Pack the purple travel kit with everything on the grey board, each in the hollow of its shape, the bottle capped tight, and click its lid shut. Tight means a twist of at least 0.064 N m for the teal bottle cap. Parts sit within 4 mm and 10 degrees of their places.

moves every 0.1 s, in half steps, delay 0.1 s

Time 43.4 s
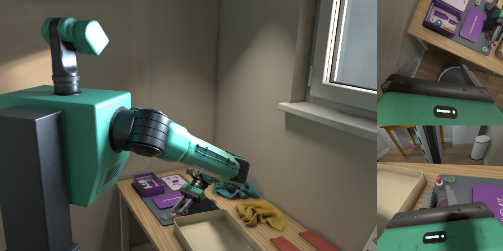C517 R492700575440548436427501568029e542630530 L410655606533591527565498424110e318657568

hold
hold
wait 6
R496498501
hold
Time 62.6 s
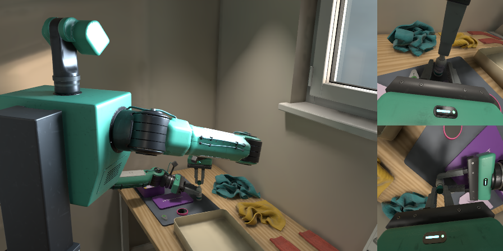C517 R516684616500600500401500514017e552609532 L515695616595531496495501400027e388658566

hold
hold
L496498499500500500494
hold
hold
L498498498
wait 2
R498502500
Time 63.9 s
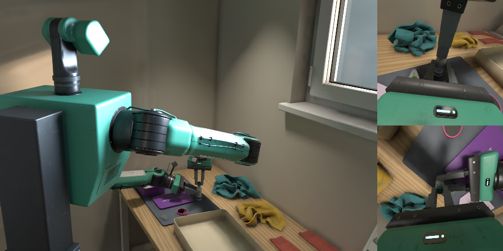C517 R516686617500600500401500514017e551610533 L515695616595531496495501400025e387658566

R498508498
hold
R498500498500506498500
R498500498500534498500
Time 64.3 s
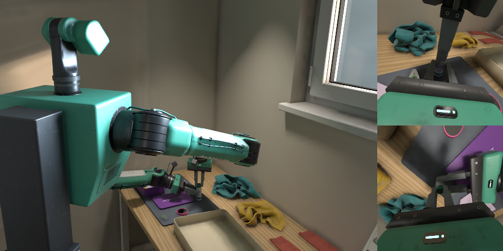C517 R516688616500600500401500515017e550611533 L515695616595531496496501400025e387658566

R498500498500568500500
R498500498500596500500
R498500498500612500500
R498500500500618500500
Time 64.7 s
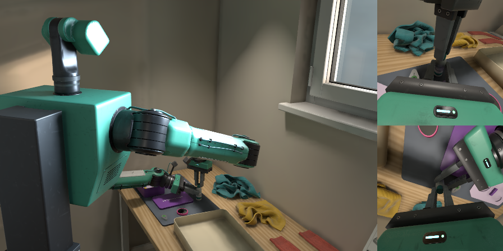C517 R516688616501600500422500562017e550612532 L515695616595531496496501400025e387658566

R498500500500616500500
R498500500500616500500
R498500500500618500500
R498500500500618500500
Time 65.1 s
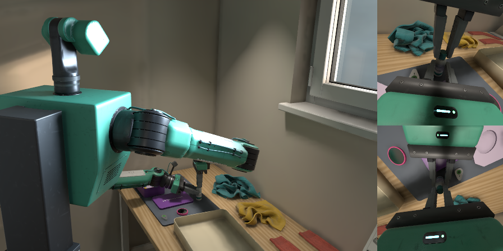C517 R516688616500600499494501600017e549615532 L515695617595531496496501400025e387658566

R498500500500618500500
R496500501502618498500
R496500501502620498500
R498500500502618500500
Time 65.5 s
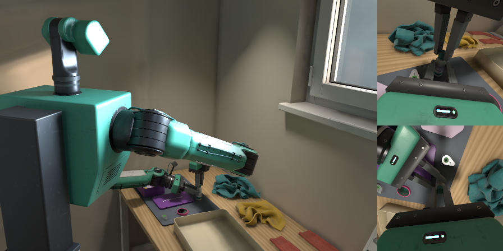C517 R516688616501600499571500571017e548619530 L515695617595531496496501400025e388658566

R498500500502618500500
R498500500500618500500
R498500502500618500500
R498500502502620500500
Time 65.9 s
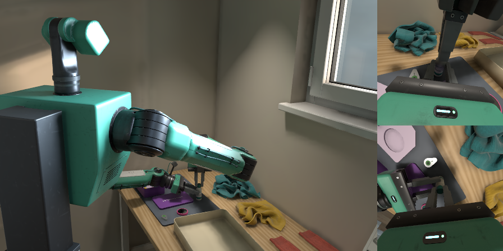C517 R516688616500600499600500494017e547623529 L515695617595531496496501400025e388658566

R498500502502618498500
R498500502502620498500
R500500500502620500500
R500500500502618500500
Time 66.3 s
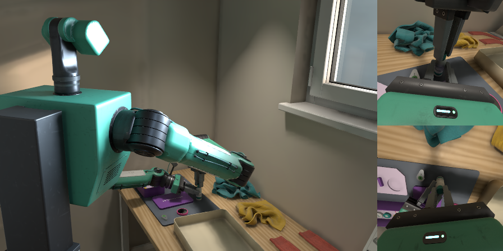C517 R516688616500600499562499421017e544628528 L515695617595531496496501400025e388658566

R500498500500618500500
R500498502500618498500
R500498502502616498500
R500498502502604498500
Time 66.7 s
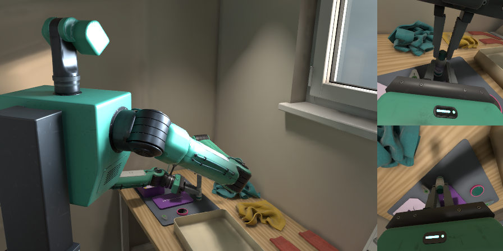C517 R516688616500600499483499401017e542633527 L515695617595531496496501400025e388658566

R500498500502584500500
R500498500502548500500
hold
hold
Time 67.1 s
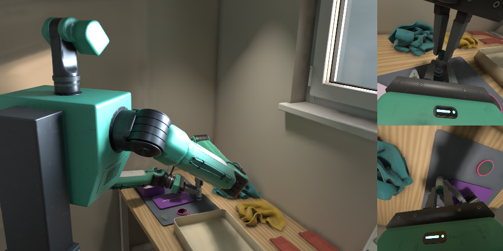C517 R516688616500600500439500421017e539637526 L515695617595531496496501400025e388658566

hold
hold
R498498500500500500510
R498498500500500500509
R498498500
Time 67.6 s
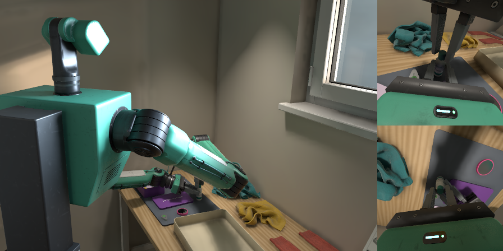C517 R516689616500600499439500421027e539637526 L515695616595531496496501400025e388658566

hold
R498496500502494498500
R498496498502468500500
R498498498500436500500
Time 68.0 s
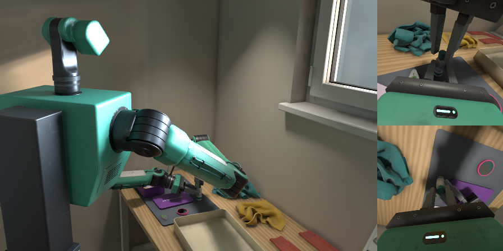C517 R516689616501600500442501419026e539636526 L515695616595531496495501400025e388658566

R500498498500412500500
R498498498500396500500
R498496498500390500500
R498498498500390498500
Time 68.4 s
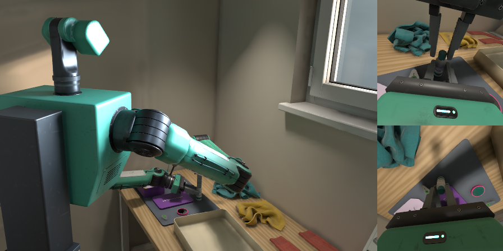C517 R516689616500600500503500400026e542632527 L515695616595531496495501400025e388658566

R498498498500392500500
R498498498500390500500
R498498498500390500500
R498498498500392500500
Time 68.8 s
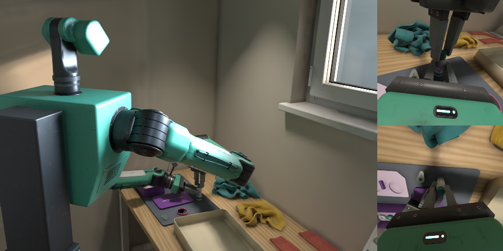C517 R516689616500600500573500432026e545627528 L515695616595531496495501400025e388658566

R498496498500390500500
R498498498500390500500
R498498498500390500500
R498498498500392500500
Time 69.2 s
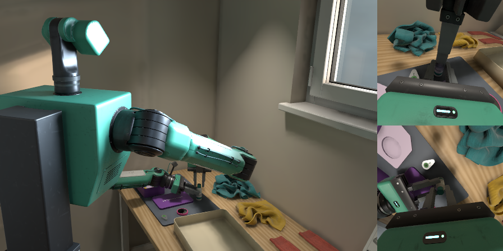C517 R516689616500600500600500504026e547623529 L515695616595531496495501400025e388658566

R498496498500392500500
R498498498500390500500
R498498498500392500500
R498498498500390500500
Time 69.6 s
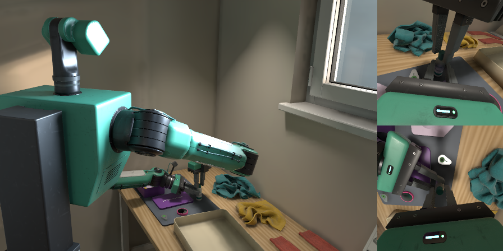C517 R516689616501600500568500574026e548619531 L515695616595531496495501400025e388658566

R498496498500390500500
R498496498500392500500
R498498498498406500500
R498498500500426500500
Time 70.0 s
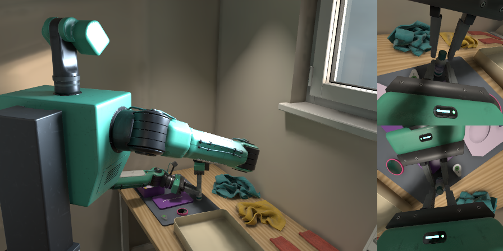C517 R516688616501600500497500600026e549615531 L515695616595531496495501400025e388658566

R498498498500456500500
R498498498500484500485
hold
hold
